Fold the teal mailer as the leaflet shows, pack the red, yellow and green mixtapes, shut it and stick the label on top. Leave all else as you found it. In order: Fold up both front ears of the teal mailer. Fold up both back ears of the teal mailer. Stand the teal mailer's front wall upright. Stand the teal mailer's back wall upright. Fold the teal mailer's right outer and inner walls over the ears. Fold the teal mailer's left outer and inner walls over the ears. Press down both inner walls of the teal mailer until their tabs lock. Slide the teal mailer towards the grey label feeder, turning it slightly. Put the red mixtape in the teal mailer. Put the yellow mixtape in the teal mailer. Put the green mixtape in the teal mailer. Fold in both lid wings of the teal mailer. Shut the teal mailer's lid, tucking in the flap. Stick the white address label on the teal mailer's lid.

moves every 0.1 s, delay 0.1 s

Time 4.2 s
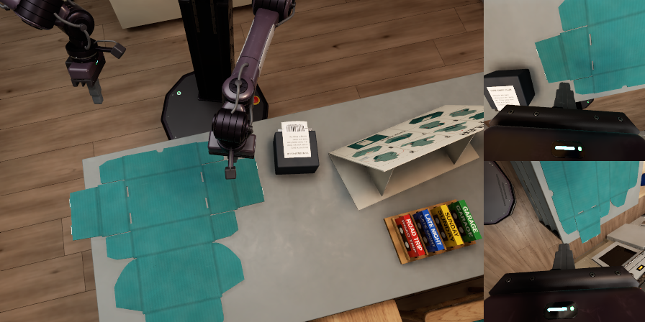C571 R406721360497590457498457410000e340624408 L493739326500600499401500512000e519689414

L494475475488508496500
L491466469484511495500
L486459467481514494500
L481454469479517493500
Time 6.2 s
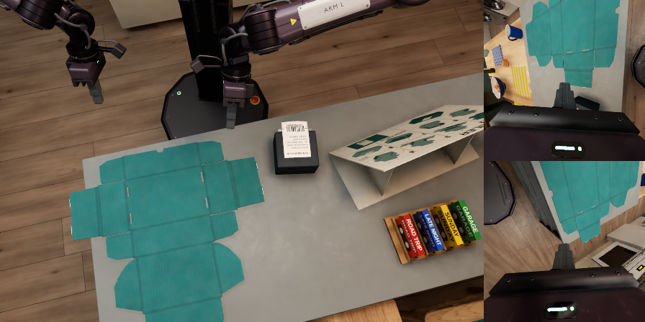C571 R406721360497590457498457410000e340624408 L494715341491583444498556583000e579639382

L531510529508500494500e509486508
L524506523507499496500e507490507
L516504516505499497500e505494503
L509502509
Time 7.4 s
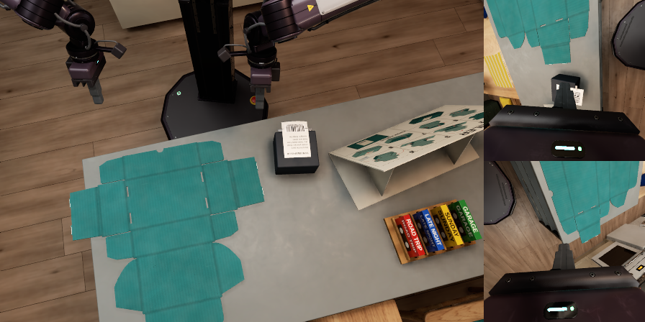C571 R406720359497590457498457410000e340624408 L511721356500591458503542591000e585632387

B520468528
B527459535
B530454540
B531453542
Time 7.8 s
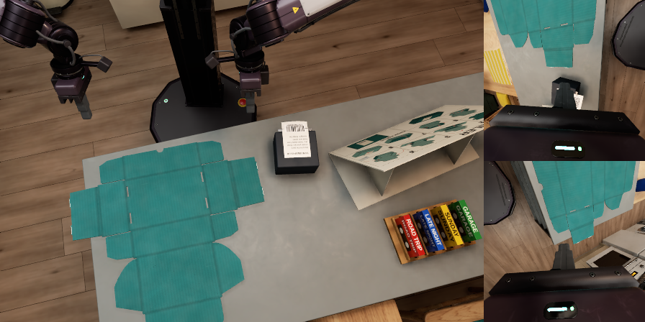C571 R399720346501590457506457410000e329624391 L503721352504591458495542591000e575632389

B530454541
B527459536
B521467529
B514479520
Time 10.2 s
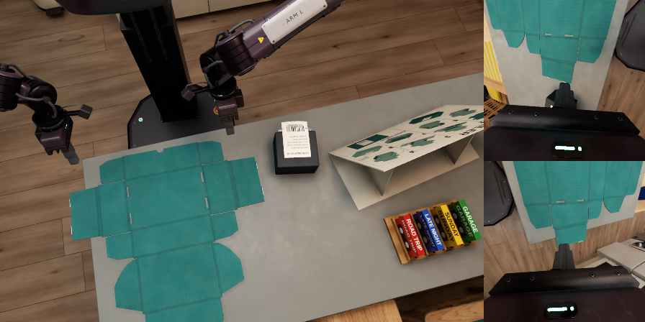C571 R389737324507590458519457412000e314638354 L491737345510591459482542589000e556645393

R499519500e500520499 L500519501e500521499
R500520500e500522500 L500520501e500521499
R500519501e500521500 L500519501e500520499
R500514501e500517499 L500514501e500519498
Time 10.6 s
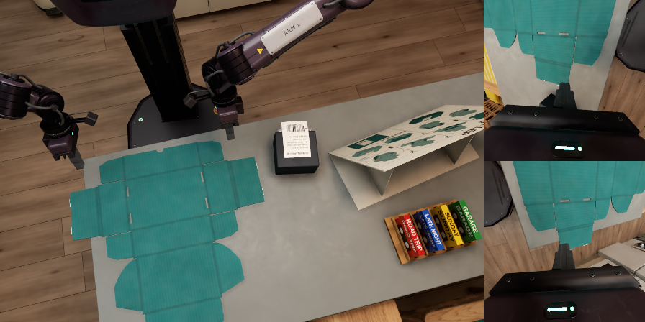C571 R389746323507590458519457412000e313647354 L491746345510591459482542589000e556655393

R500506501e500510499 L500506501e500512498
L500501501
hold
hold
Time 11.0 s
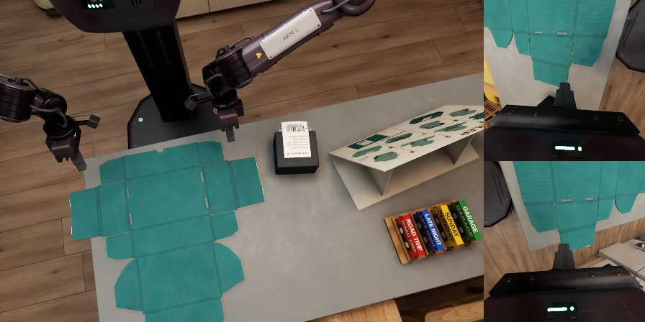C571 R389748323507590458519457412000e313652355 L491748345510591459482542589000e556660393

hold
R498520501 L498520500
R496541501 L496541500
R495547500e509515492 L496547500
R495544500500500500500 L496544500
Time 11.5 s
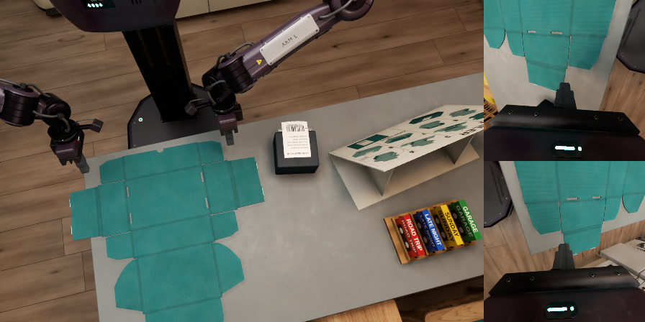C571 R389757323507591458519458411000e314655354 L490758344511591459482542589000e555663392

R498531501 L497531500499501500500
R501517502e505512499 L497517501
R504506502e502509501 L495506501
R506502503e503508500 L492502500500500501500
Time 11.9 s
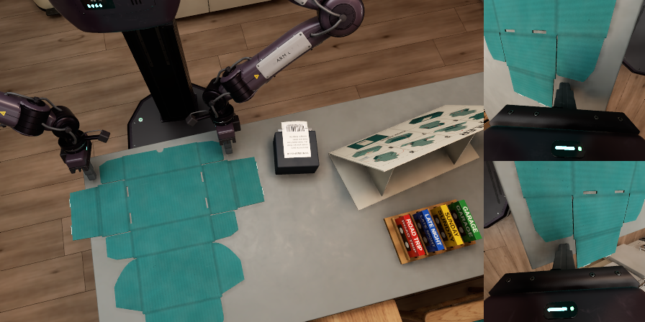C571 R388771323507591458519458411000e318661351 L489771344511590459483543589000e552668388

R509503504501500498500 L489503499
R510503503 L490503498500500503500
R510503503 L491503498
R507503502501499498500
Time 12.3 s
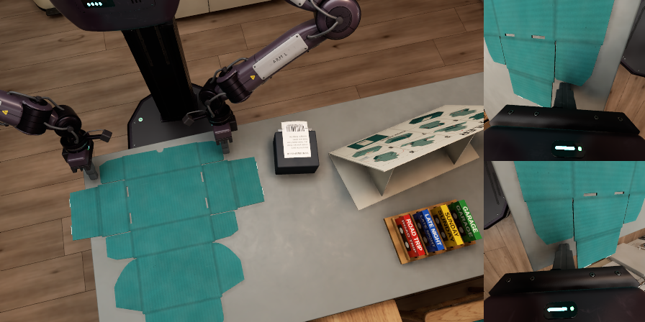C571 R389771324507590458518457411000e318663352 L487771344511590459482543589000e551670387

hold
hold
R507499503501499498500 L496499500500501503500
R508496502501499496500 L495496498500501504500
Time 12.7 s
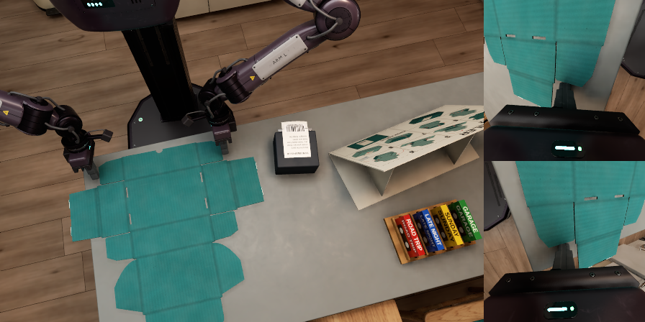C571 R390771324507590458518457411000e318663351 L486771343510590458481543588000e551670387

R509495496501501496500 L496495486499503503500e500495494
R508496490501503497500 L497496474499505502500
R508498487500504498500 L497498469500506502500
R508498488500504498500 L497497470500505503500
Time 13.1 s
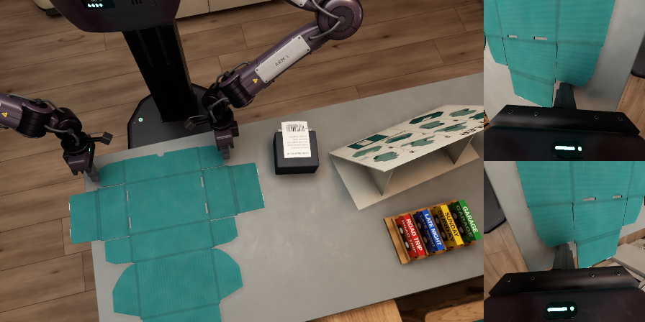C571 R391771321508591459515458410000e318663351 L487771338507590458484543589000e551668385

R509494494 L495493482
R509489500 L492489494499502502500
R509485502500500499500 L490486499499502501500
R511484503500499500500 L488483500500501500500
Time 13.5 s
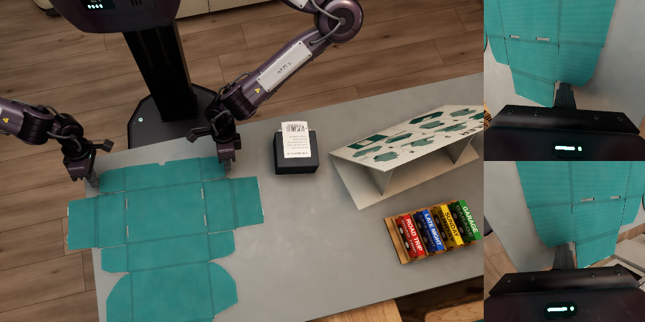C571 R391769317506591458511458410000e320663350 L488769329506591458487542590000e550667383

R514482503500499501500 L485482500501501500500
R516481503 L483482499501501500500
R520483503500499499500 L479483498
R523486503e517503484 L476486498e486504482
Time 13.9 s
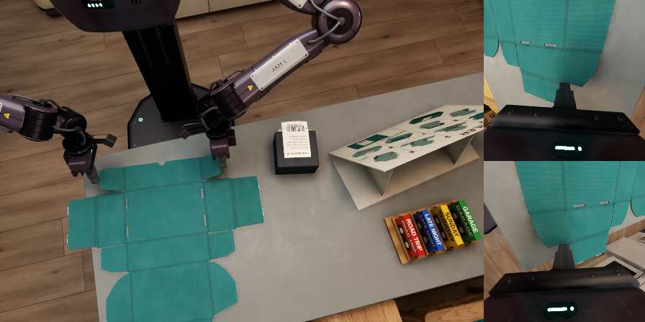C571 R395761318503591458512458410000e322663348 L485761329508591459489542590000e549668380

R526489504 L473490497
R527494504 L472495497
R522505504 L478505498
R516513503502500498500 L484514499500500502500
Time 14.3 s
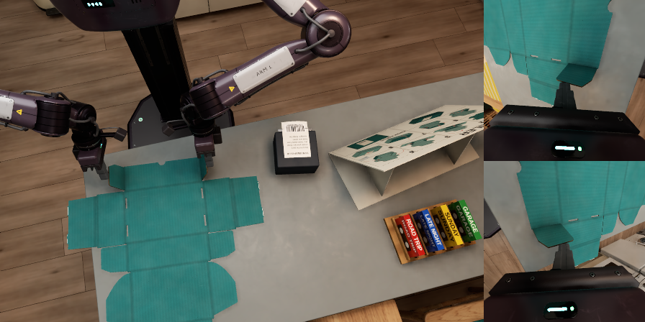C571 R405754319504590457512457411000e330665341 L475754328507590458489543590000e542671372

R515519503503500496500 L485519499501500504500
R516523503503499495500 L484523499502500505500
R515528503503499498500 L485528499503500504500
R511531502504500501500 L489531500504500501500
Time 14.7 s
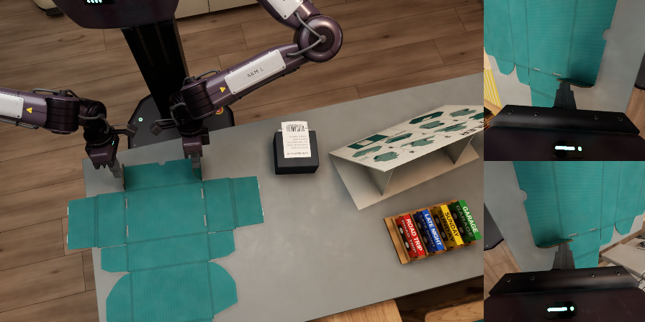C571 R414755320512589456509455411000e332667340 L465755326500589454486545588000e540673370

R507531501503501501500 L492530499503500500500
R513515501500500498500e512504495 L487515498
R508513506500500498500 L491513504500500502500
R505510505500500498500 L494511504
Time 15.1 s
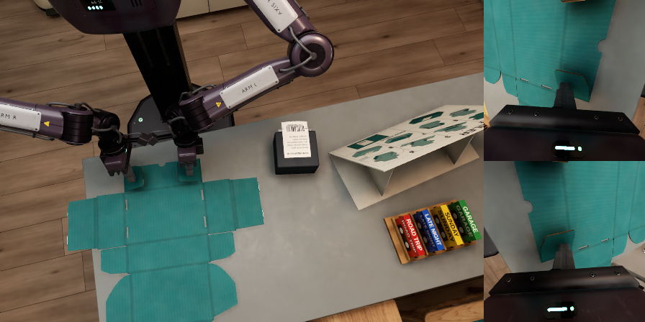C571 R420766320513590459508458410000e338672339 L460766325498590457485542589000e536678368

R502506503 L498507502
hold
R500501500
hold
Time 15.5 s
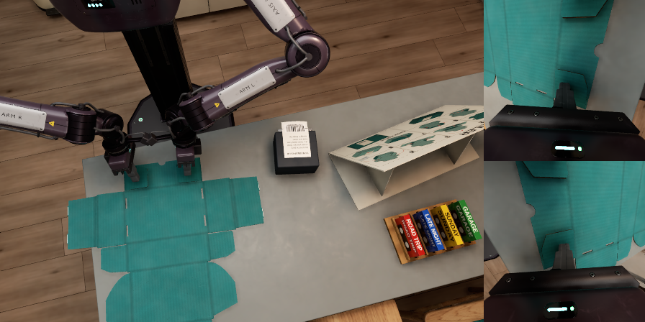C571 R421769321515590459507458410000e339673339 L459769326497590457484542589000e535678368

R498497500 L502497500
R491479499500500502500 L509480501500500499500
R482462498500500504500 L518461502500500497500e513486504
R472459494499500504500 L528458502500500495500e516482505
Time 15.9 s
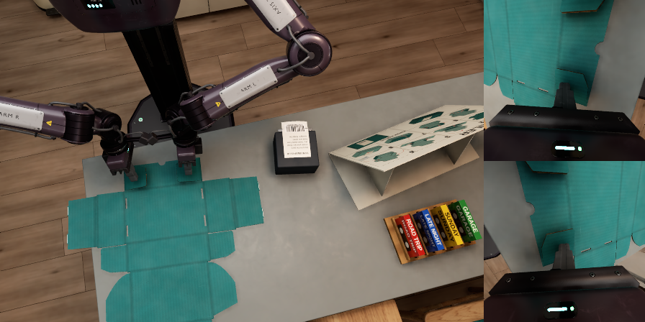C571 R419765321514590459508458409000e337672339 L460766326497590457484542590000e536677369

R466467488499500504500 L535467497500500495500e518480509
R472484472500500504500 L534484480
R481500457 L529499463501500498500
R487507450500500502500 L526508455501500498500
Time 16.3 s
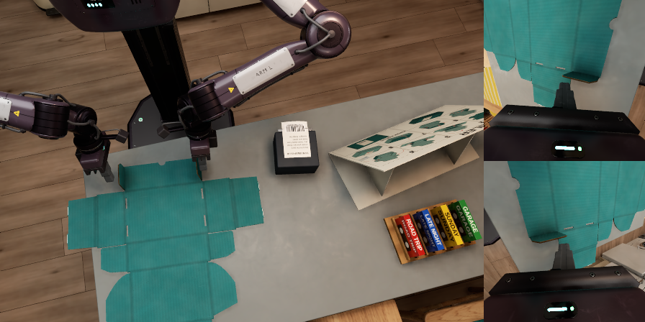C571 R407752314509591459511458410000e328663342 L474752323502590457487543589000e544669373

R489509449e506495493 L523509453500500498500
R489509451499500501500e510496491 L523508455
R488508452 L523507457499500499500
R488508453499500501500 L523507457499500499500
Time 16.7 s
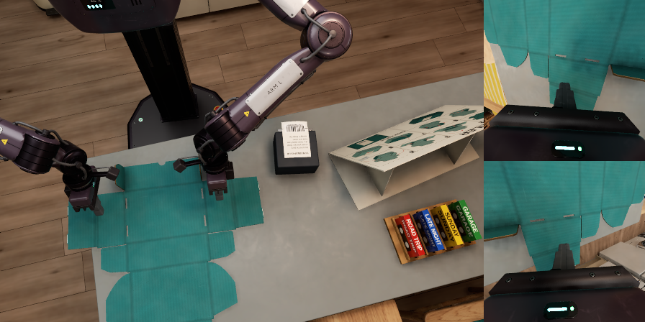C571 R401756291506591459512458410000e330661340 L485756302505591459488542590000e543667370

R488508452 L523508456500500498500e485499482
R489508451500500501500 L523509455e482499479
R490508454500500502500 L521508458
R494504473499501501500 L513504476500500499500
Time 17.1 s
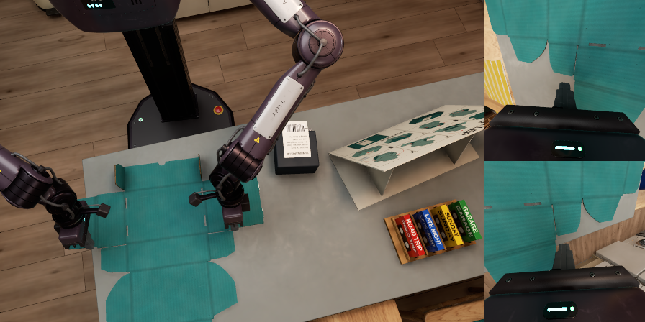C571 R396760269505591459512458410000e337662336 L495760281506591459489542590000e537667363

L504499494
R499498503499500500500
hold
hold
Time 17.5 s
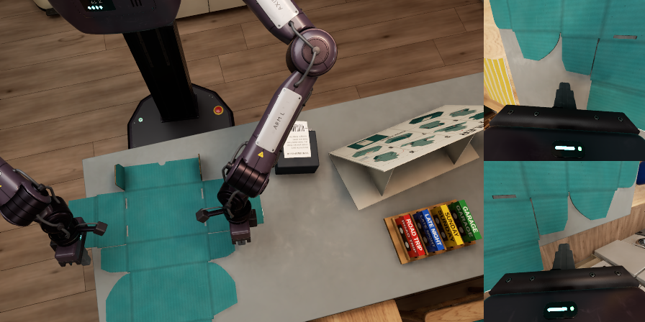C571 R395762262504591458512458410000e340663334 L499761275507591459490542590000e534667361

hold
R500501500 L500501499
R500500500 L499501500
L499500501
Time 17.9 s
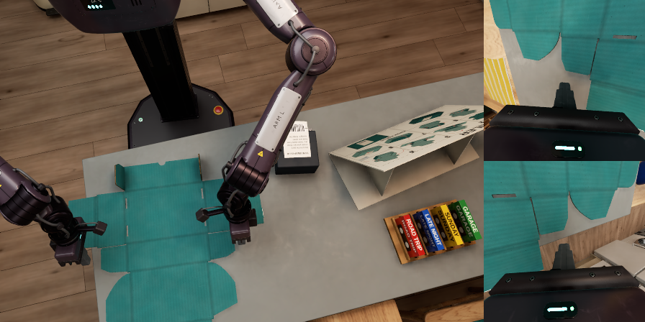C571 R395762261504591458512458410000e340663334 L499762274507591459489542590000e534668361

hold
hold
hold
R501515500 L500515501
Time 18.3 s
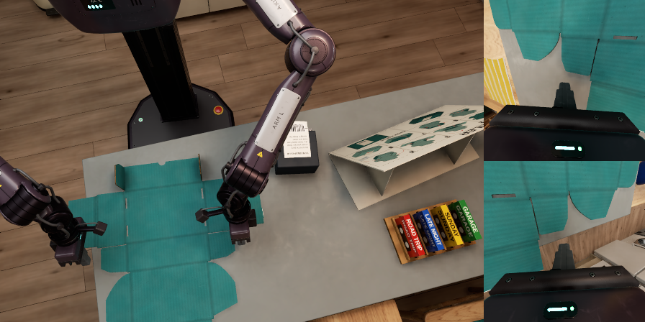C571 R395762261504591458512458410000e340663334 L498762274507591459489542590000e534668360

R502529499 L500528501499499500500
R502526500500499500500 L499525501
R503514501e511505497 L498514500500500500500
R504505503 L495506501
